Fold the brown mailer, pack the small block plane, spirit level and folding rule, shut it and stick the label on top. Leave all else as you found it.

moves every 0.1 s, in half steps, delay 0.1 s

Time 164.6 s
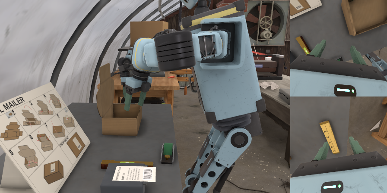C514 R468598645500600500487500599066e531507671 L491572490478596516559500580078e526510407

hold
hold
hold
hold
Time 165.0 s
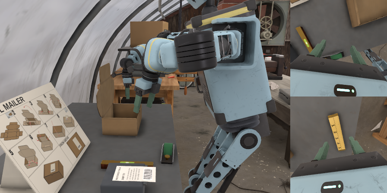C514 R469599643500600500485500599066e532507670 L494572488478596516558500581078e528511406

hold
hold
hold
hold
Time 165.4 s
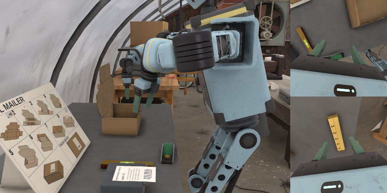C514 R469598642500600500485500599066e532507670 L494572488478596516558500581078e528510406

hold
hold
L515516491500518498500
L531532481500540496500
